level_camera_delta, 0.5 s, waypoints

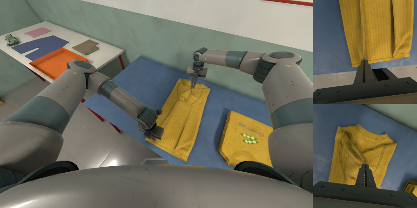R 292 617 580, 10 99 -6, 93 -11 -35, 3. L -16 654 181, 9 99 -5, 89 -10 -44, 2. Base. Head 0 56. Camera 711, 0 83 56, 100 0 0

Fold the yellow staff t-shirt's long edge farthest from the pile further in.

R533544489495488492501 L516520492497500494498 E501500
